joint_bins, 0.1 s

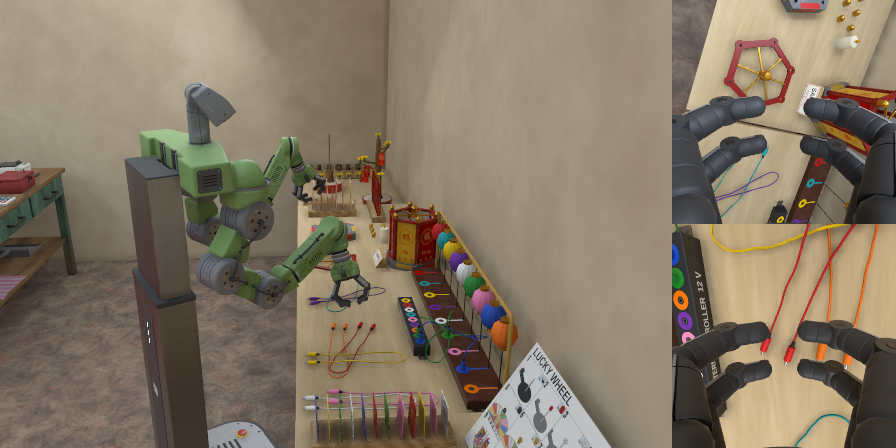R joints -14 -36 79 74 94 150 -27, 430 -207 108, 11 -35 -93, -84 47 -27, 21, tips 18 -19 130, 18 18 130, -18 19 131, -18 -19 131. L joints 17 5 74 62 126 140 -75, 597 357 298, 49 16 -86, 87 -11 48, 28, tips 18 22 131, 18 -22 131, -18 -22 131, -18 22 131. Torso joints 645. Base. Camera -511 -1654 1019, 48 80 -34, 86 -52 0

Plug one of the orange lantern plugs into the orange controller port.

132 118 126 137 155 121 146 42 128 128 128 128 128 128 128 128 128 128 128 128 128 129 129 126 127 130 127 58 128 128 128 128 128 128 128 128 128 128 128 128 125 128 128 128
